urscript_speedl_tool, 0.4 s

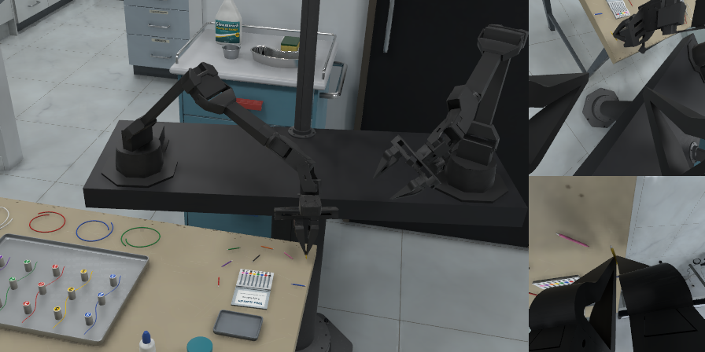R 128 918 1156, 4 89 -44, 100 -2 4, 2. L 316 783 1241, -70 70 -14, -50 -34 79, 66. Camera 953, 2 52 85, 100 -3 0

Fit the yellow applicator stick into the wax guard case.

speedl(in_tool([-0.079, -0.150, -0.007, 0.16, 0.04, 0.17]), a=5) # right
rq_move(255) # right
speedl(in_tool([0.000, 0.000, 0.000, 0.00, 0.00, 0.00]), a=5) # left
rq_move(0) # left
